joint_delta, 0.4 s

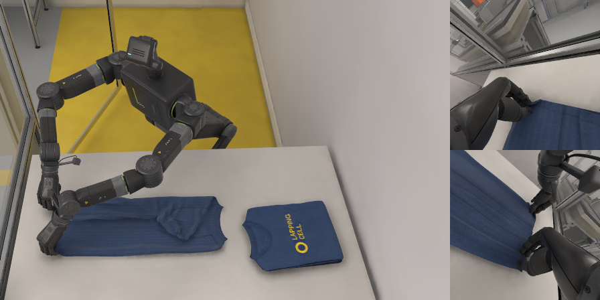R joints 97 16 -88 72 74 -54 20, 641 27 818, 1 1 -100, 76 65 1, 11, tips 15 33 125, 21 59 125, 4 59 125, -13 57 122, -28 59 110. L joints 100 17 -93 42 76 -53 27, 769 164 818, 0 0 -100, -100 7 0, 2, tips 15 -38 125, 21 -55 126, 4 -54 127, -13 -54 122, -28 -55 109. Torso joints 168. Base. Camera 1119 1140 2465, -53 -37 -76, -64 76 8

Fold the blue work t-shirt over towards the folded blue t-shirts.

R498491500484505499491489t500509499i500492500m500492500r500491500l500491500 L498502499503499500501498t503469486i498518493m501511495r500507500l500505500 B500500500
